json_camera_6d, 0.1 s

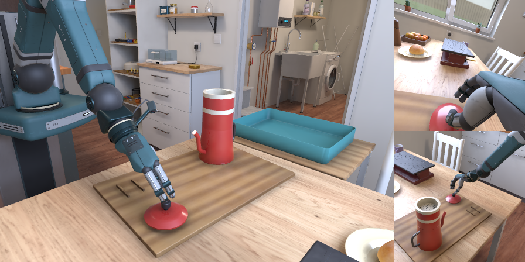R -70 125 584, 41 82 40, 34 27 -90, 36, tips 15 22 124, 22 72 125, 4 72 125. Camera 1162, 2 -94 -35
{"arm": {"position": [-0.070, 0.125, 0.584], "rotation": [0.848, -0.504, 0.165, 0.337, 0.274, -0.901], "gripper": 0.036, "thumb": [0.015, 0.022, 0.124], "index": [0.022, 0.072, 0.125], "middle": [0.004, 0.072, 0.125]}}

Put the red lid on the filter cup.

{"arm": {"position": [-0.070, 0.129, 0.585], "rotation": [0.848, -0.503, 0.166, 0.338, 0.273, -0.901], "gripper": 0.036, "thumb": [0.015, 0.021, 0.124], "index": [0.022, 0.072, 0.125], "middle": [0.004, 0.072, 0.125]}}
